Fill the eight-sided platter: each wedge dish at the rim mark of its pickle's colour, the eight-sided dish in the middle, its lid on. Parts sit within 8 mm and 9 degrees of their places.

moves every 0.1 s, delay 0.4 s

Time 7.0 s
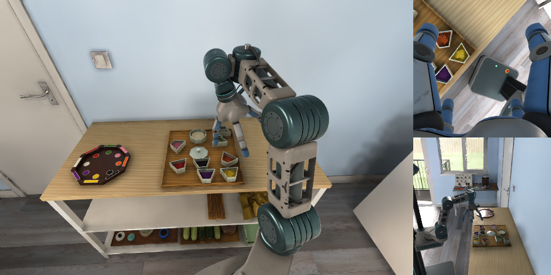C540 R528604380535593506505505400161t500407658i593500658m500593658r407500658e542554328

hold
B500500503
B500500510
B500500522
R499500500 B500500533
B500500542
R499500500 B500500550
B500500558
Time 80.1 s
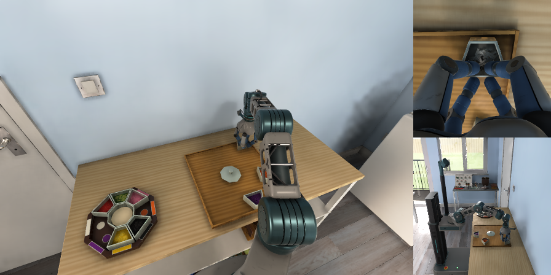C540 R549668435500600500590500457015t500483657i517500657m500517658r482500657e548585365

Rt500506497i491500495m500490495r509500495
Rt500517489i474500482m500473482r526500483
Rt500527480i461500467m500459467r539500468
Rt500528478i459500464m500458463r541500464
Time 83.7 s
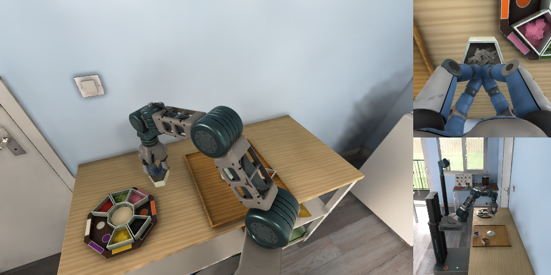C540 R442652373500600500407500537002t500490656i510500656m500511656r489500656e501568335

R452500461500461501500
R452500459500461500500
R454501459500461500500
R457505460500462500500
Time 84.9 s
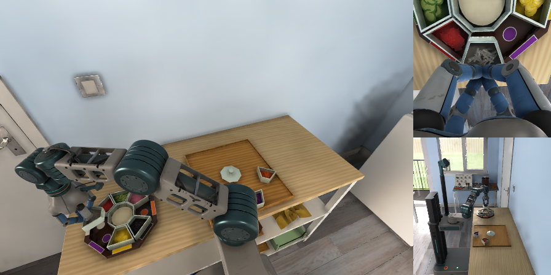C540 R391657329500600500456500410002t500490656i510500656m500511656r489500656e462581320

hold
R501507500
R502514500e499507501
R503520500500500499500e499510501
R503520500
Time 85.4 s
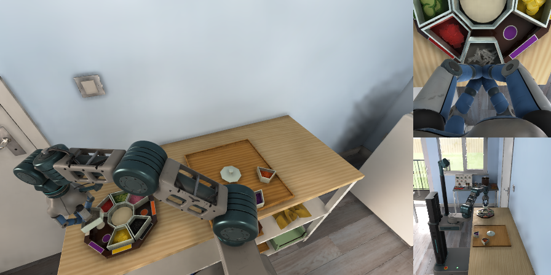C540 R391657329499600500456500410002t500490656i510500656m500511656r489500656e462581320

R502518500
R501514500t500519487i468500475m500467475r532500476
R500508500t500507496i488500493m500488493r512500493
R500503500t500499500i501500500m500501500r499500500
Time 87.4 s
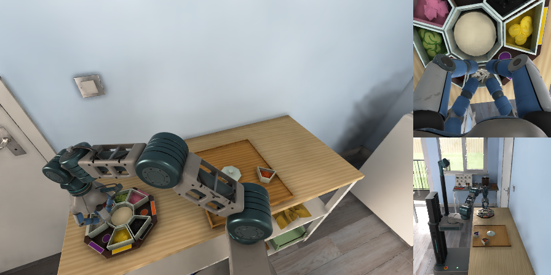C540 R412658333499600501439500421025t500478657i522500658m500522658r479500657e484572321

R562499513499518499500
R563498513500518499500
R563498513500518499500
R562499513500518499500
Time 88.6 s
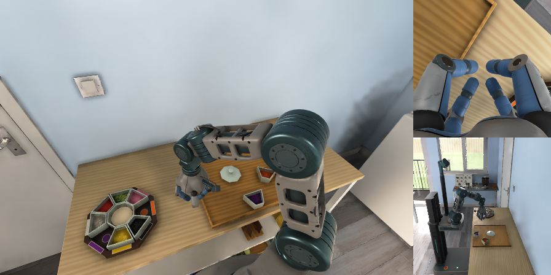C540 R493657350500600501400500490025t500478657i522500658m500522658r479500657e544554310

R562503513500518499500
R559506512500517499500
R549509510500515500500
R536510508500511500500
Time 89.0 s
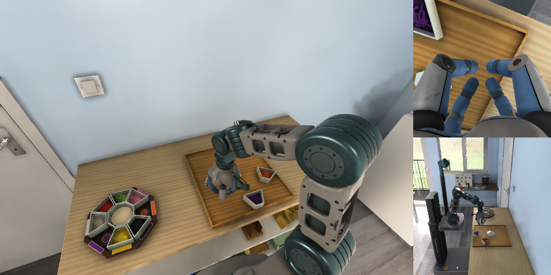C540 R520656356500600501402500518025t500478657i522500658m500522658r479500657e555553304

R520507504500506499500
hold
hold
hold
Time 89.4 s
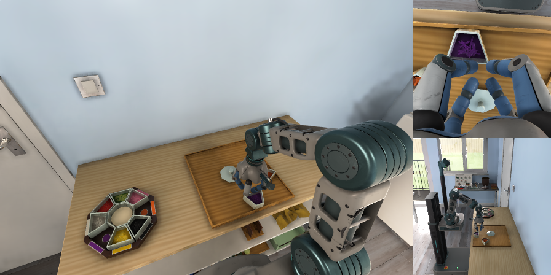C540 R543659361500600500409500540025t500478657i522500658m500522658r479500657e561553304

hold
hold
R499508500
R499516501e499506507
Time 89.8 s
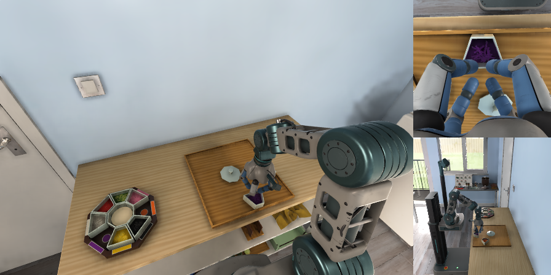C540 R547660361501600500410501544025t500478657i522500658m500522658r479500657e561553304

R499517501500499501500
R500513500t500505500i495500500m500495500r505500500
R500508500
R500504500i494500500m500495500r505500500
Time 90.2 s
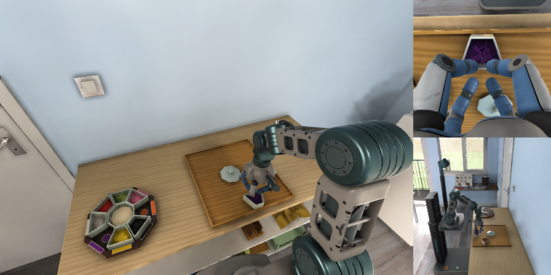C541 R546664361501600500410501543025t500478657i522500658m500522658r479500657e561554306

Rt500505500i494500500m500495500r505500500
Rt500505500i494500500m500495500r505500500
Rt500505500i494500500m500495500r505500500
Rt500501500i496500500m500494500r505500500
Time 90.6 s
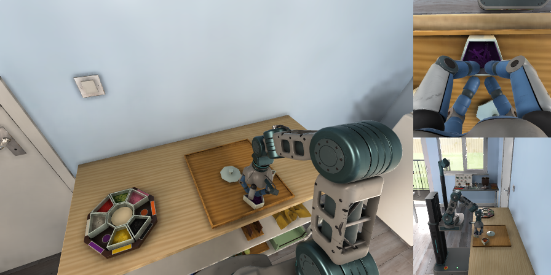C540 R546668362500600500409500543016t500483657i518500658m500518658r483500657e560556308

Rt500506497i490500495m500490495r510500495
Rt500518489i473500481m500473482r527500482
Rt500528480i459500465m500461466r539500466
Rt500529478i458500462m500459463r541500463
R500500500t500527480r540500465
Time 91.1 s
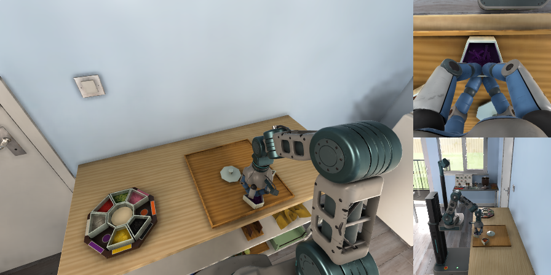C540 R546668362500600500410500543009t500486658i513500659m500514659r487500659e560556308

Ri459500464m500461465
R500498500
R500491500
R499481500
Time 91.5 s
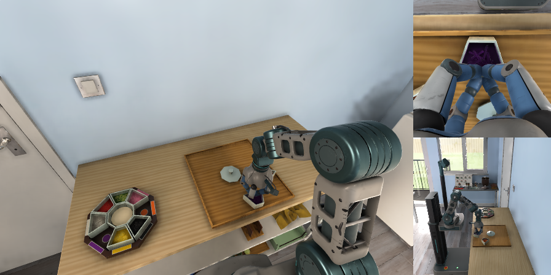C540 R546668362500600500410500543002t500489656i510500657m500511656r490500656e560556308

R495468499500498500500
R487461496500494500500
R468471491499486500500
R451486487499479499500
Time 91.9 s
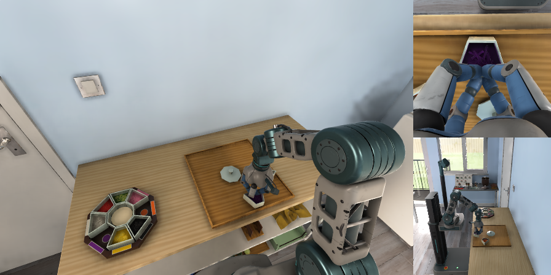C540 R546664362500600501410500543002t500489656i510500657m500511656r490500656e561555306

R443496485500476499500
R442499482500475500500
R442500482499474501500
R442501482499474500500
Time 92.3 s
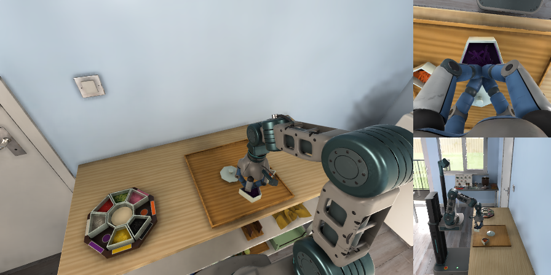C540 R534652358500600500403500525002t500489656i510500657m500511656r490500656e559552300

R442500481500474500500
R443500481500474501500
R443500481499474501500e471506512
R443500480499474500500
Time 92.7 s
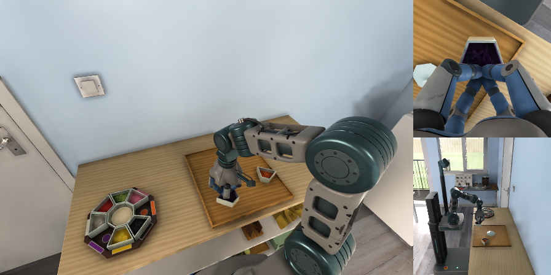C541 R509652350501600500401501487002t500489656i510500657m500511656r490500656e552552304

R444499479500474500500
R443500480500474501500
R443500480500473501500
R444500479500473500500
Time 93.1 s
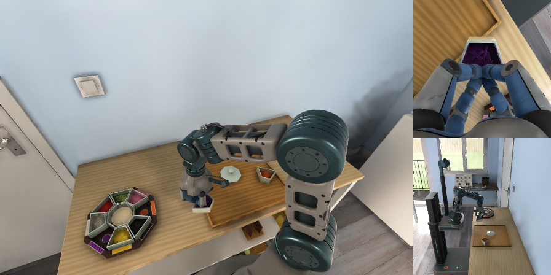C540 R484652342501600500414501450002t500489656i510500657m500511656r490500656e539554310

R444500479500473500500
R444500479500472501500
R444500479500472501500t500526482e457515501
R444500479500472501500
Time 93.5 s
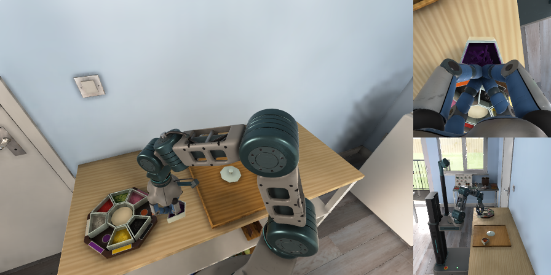C540 R460652333501600500440501420002t500489656i510500657m500511656r490500656e522557315

R444500479500471501500
R444501480500471501500
R447505481500472500500
R451508482500475500500
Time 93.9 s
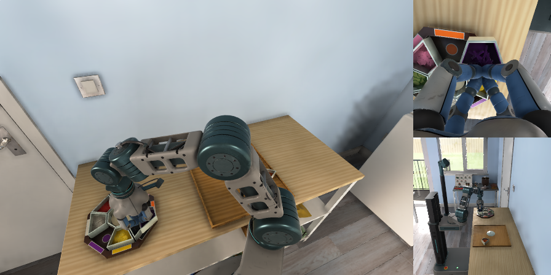C540 R435652324501600500478500402002t500489656i510500657m500511656r490500656e502563316

R461509486500480501500
R473509491500486501500
R487505496500493501500
hold
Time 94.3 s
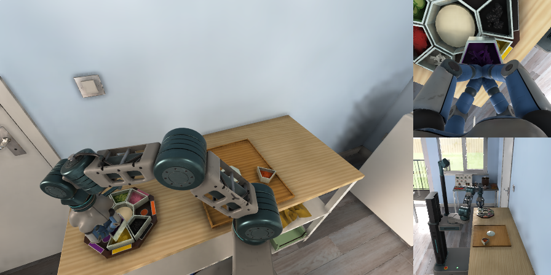C540 R412654315501600500520499402002t500489656i510500657m500511656r490500656e481570314

hold
R501499500501500501500
R500500500
Rt500525482i459499463m500460464r539499465
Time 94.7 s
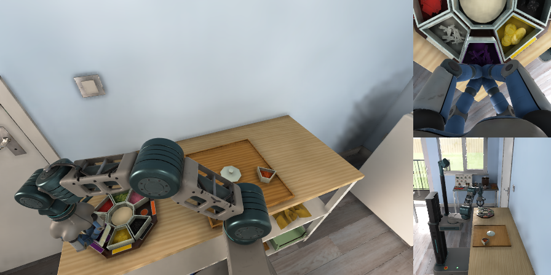C540 R405657313501600500533499406002t500489656i510500657m500511656r490500656e474573313

R501501501
R502506502500501500500
R503513502e501507502
R502518502
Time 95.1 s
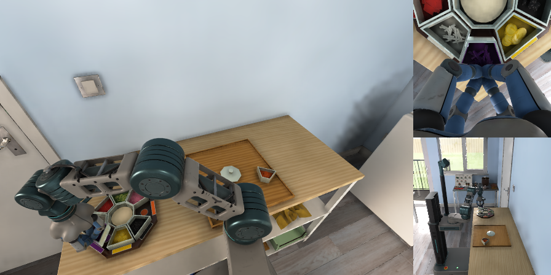C540 R405657313500600500533500406002t500489656i510500657m500511656r490500656e475573313

R502520502
R501518502
R501514501t500520487i467499474m500468475r532499475
R500508500t500507496i488500493m500488493r512500493
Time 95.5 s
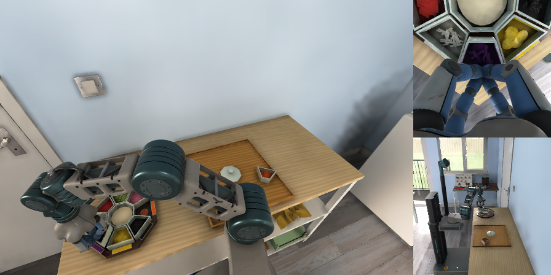C540 R406662314500600500532500405002t500489656i510500657m500511656r490500656e475575313

Rt500499500i501500500m500501500r499500500
R500501500t500497500i503500500m500503500r497500500
Rt500496500i505500500m500505500r495500500
Rt500491501i509500500m500509500r491500500
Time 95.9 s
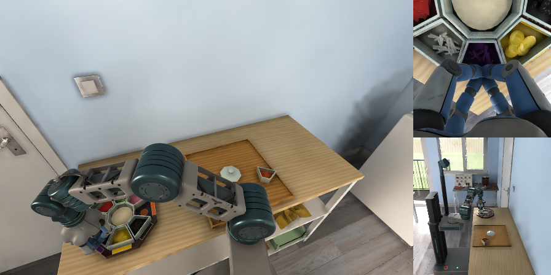C540 R406668314500600500532500405004t500489656i511500657m500511657r489500656e474577313

Rt500490501i510500500m500510500r490500500
Rt500493501m500507500r493500500
R500497500t500499500m500502500r498500500
R501487500500501500500i501500500
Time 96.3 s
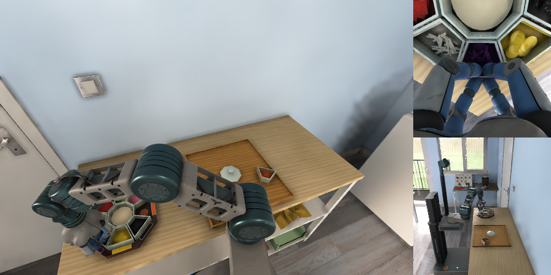C540 R406668314500600500532500405014t500484656i516500657m500516657r484500657e474578313

R505477502500503500500t500506497i489500496m500490496r510500496
R522477510500511500500t500514493i475500488m500477488r523500488
R540483519500521500500t500503499i494500498m500494498r505500498
R552490526499527500500t500507497i490500494m500489494r511500494
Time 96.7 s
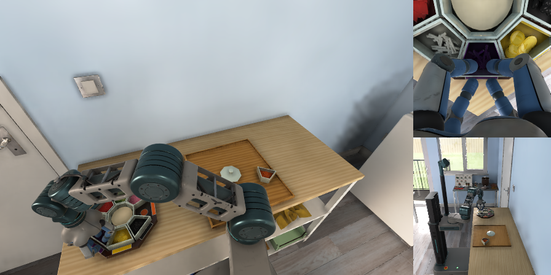C540 R406666314500600500532500405025t500478657i523500657m500522657r478500657e474577313

R555496527499529500500t500492504i511500505m500510505r489500505
R556499527500530499500t500493504r490500505e546486505
R557499528500530499500e547488503
R557498528500530499500e545487502
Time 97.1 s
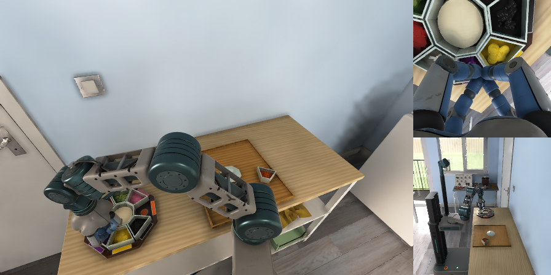C540 R421659321499600500505500400008t500485654i512500653m500512653r488500652e488569316

R556499527499530499500e543488501
R556499527499529499500e541490500
R556499527500529499500
R556499528500530499500
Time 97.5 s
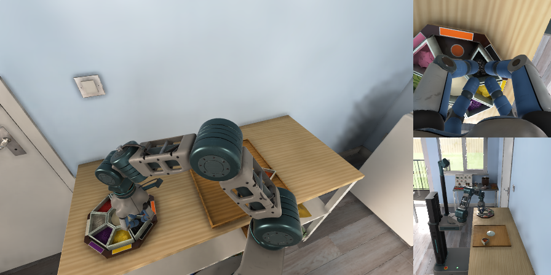C540 R445658333499600500461500408023t500479658i520500657m500520657r479500657e509562317

R556499528500530500500
R556499527500529500500
R556499527500529499500
R556499527500530499500
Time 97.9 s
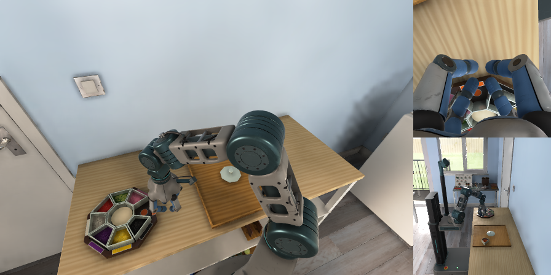C540 R469658345500600500425500434023t500478658i521500657m500521657r479500657e526558317

R556499528500530499500
R556499527500530499500
R556499527500529499500e521502498
R556499527500529500500e521504500
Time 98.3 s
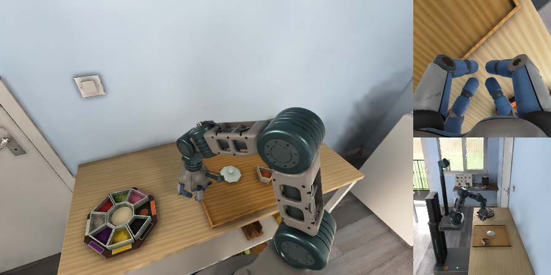C540 R494657357500600500404500472023t500478658i521500657m500521657r479500657e540555315

R557499527500530500500e519503504
R556499528500530499500e518503505
R555499528500529499500
R556499527501529500500
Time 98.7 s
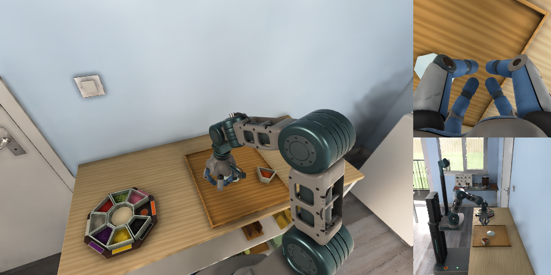C540 R518657369500600500401500517023t500478658i521500657m500521657r479500657e550556315

R556500528501530500500
R555503527500530499500
R553507526500528499500
R544510522500523499500
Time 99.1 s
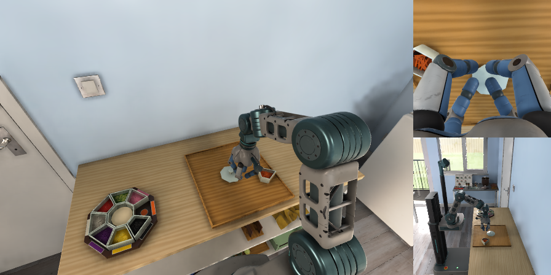C540 R542657380500600500418500558023t500478658i521500657m500521657r479500657e557558319

R533510515501517499500
R516506508501509499500
R505502503
hold
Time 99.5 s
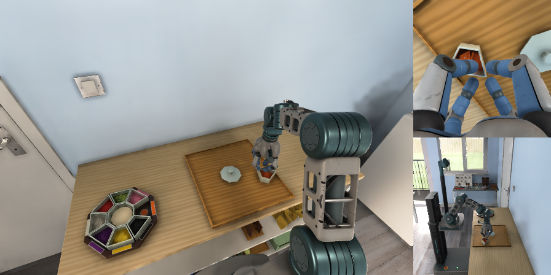C541 R564659391500600499448501585023t500478658i521500657m500521657r479500657e564562327

R499500500
R499500499500500500500
hold
R500504500
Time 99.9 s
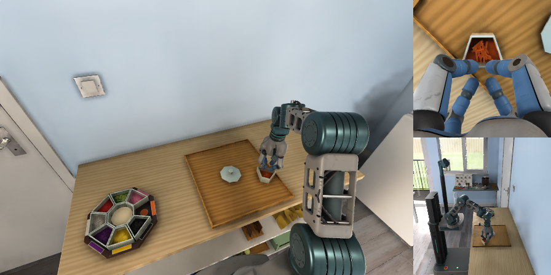C540 R569661393500600500455501589023t500478658i521500657m500521657r479500657e566564329

R499511500e501505502
R499516500e502508503
R499515499
R499511499t500506499i496500500m500496500r505500500
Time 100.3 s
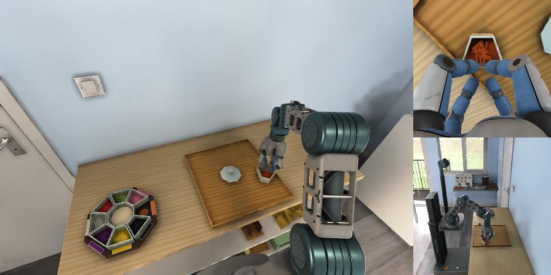C540 R569661393500600500455501589023t500478658i521500657m500521657r479500657e566564329

R500506500
Rt500505500m500496500r505500500
R500500500501500501500t500504500i496500500m500496500r505500500
Rt500504500i496500500m500496500r505500500
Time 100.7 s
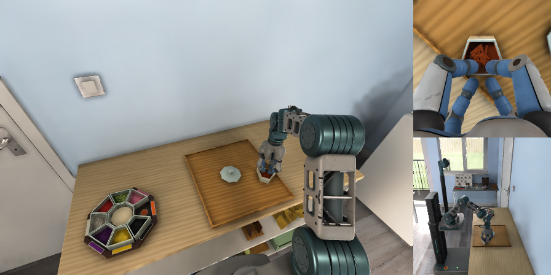C540 R568668393500600500455501589022t500479658i521500657m500520657r479500657e566566331

R500500499500500500500t500505500i496500500m500496500r505500500
Rt500503500i496500500m500496500r501500500
R500500500t500499500i495500500m500500501
Rt500506496i491500495m500491495r511500494
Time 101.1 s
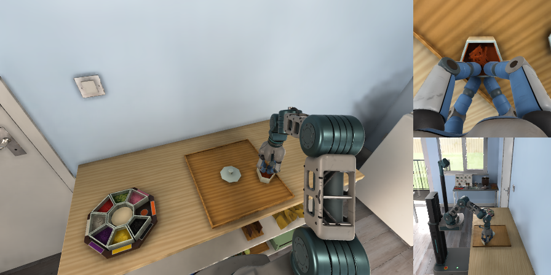C540 R568668393500600500455500589011t500486657i516500657m500515657r485500658e567567331

Rt500518488i475500483m500474482r529500481
Rt500528480i462500468m500460467r542500466
Rt500529479i460500465m500459465r542500464
Rt500528480i461500466
